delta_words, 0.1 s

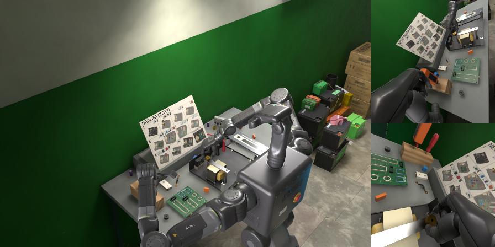R 117 1258 1462, -1 100 0, -100 -1 -5, 10, tips 15 30 124, 15 64 125, 6 45 63, -10 43 56, -22 42 51. L -137 1103 1073, 0 100 0, -3 0 -100, 20, tips 17 -22 107, 17 -72 108, 6 -43 74, -10 -40 66, -21 -39 59. Base. Camera 1375, 0 57 82, 100 1 0

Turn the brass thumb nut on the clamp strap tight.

R right 1 cw 10 close 10t501513496i502484495m500500500r500500500l500500500 L right 0 open 1t500500500i500500500m500499500r500500499l500500500 B500500500
